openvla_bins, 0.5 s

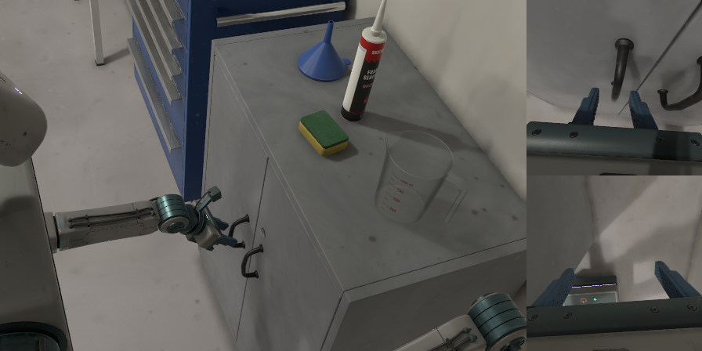R 318 353 1105, -11 66 74, 36 72 -59, 110. L -88 143 1594, 55 28 79, 44 70 -56, 41. Camera 1853, 11 -66 -74

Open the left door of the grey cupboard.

128 128 127 128 128 128 255 134 131 137 128 128 128 0
